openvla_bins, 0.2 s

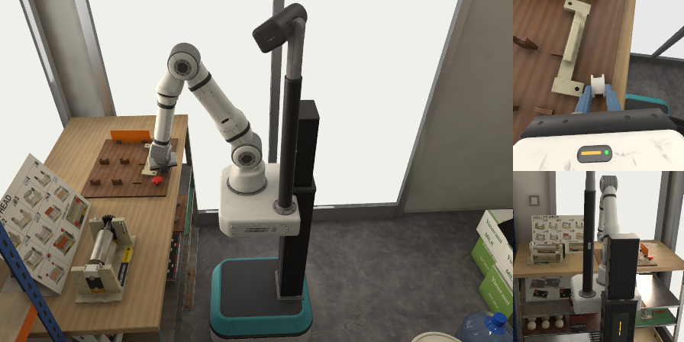R -397 -10 1710, -16 30 94, 96 -18 22, 24. Base. Camera 1099, 1 -78 -62

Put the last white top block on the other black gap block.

128 123 124 128 128 128 0 128 128 128
